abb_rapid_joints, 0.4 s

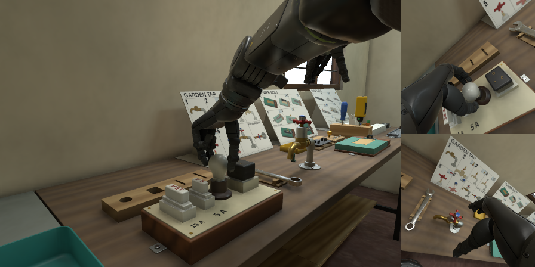R joints 135 11 -84 98 -90 96 -93, 434 49 299, 0 0 -100, 100 0 0, 96, tips 15 -12 123, 21 106 124, 4 106 125, -13 107 122, -28 104 102. L joints 37 112 -28 124 82 -51 43, 406 438 121, -1 0 -100, -99 -17 1, 51, tips 15 -14 125, 23 -80 126, 6 -80 126, -10 -40 64, -21 -39 59. Torso joints 185. Camera -34 746 276, 85 -50 -17, -51 -86 -1
T_ROB_R: MoveAbsJ [134.9,11.2,-84.0,98.1,-90.3,95.9,-93.2], vmax, fine, tool0;
T_ROB_R: g_MoveTo 96.0;
T_ROB_R: Set_thumb [14.9,-12.0,123.1];
T_ROB_R: Set_index [21.1,105.6,124.2];
T_ROB_R: Set_middle [3.9,106.3,125.3];
T_ROB_R: Set_ring [-12.6,106.7,121.6];
T_ROB_R: Set_little [-28.2,104.3,102.2];
T_ROB_L: MoveAbsJ [36.8,111.6,-28.2,124.3,82.3,-51.1,42.8], vmax, fine, tool0;
T_ROB_L: g_MoveTo 50.6;
T_ROB_L: Set_thumb [15.1,-14.2,124.5];
T_ROB_L: Set_index [23.4,-79.8,125.8];
T_ROB_L: Set_middle [6.0,-79.7,126.0];
T_ROB_L: Set_ring [-10.2,-40.0,64.3];
T_ROB_L: Set_little [-21.2,-38.9,58.9];
Set_torso [185.2];

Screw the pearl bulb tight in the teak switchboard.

T_ROB_R: MoveAbsJ [135.1,11.2,-83.8,98.0,-90.2,96.0,-93.3], vmax, fine, tool0;
T_ROB_L: MoveAbsJ [12.8,108.8,-1.0,127.9,69.3,-77.2,88.3], vmax, fine, tool0;
T_ROB_L: g_MoveTo 50.9;
T_ROB_L: Set_thumb [15.2,-13.7,124.6];
T_ROB_L: Set_index [23.4,-79.7,125.8];
T_ROB_L: Set_middle [6.0,-79.8,125.9];
T_ROB_L: Set_ring [-10.2,-40.0,66.0];
T_ROB_L: Set_little [-20.9,-38.9,59.2];
Set_torso [184.0];
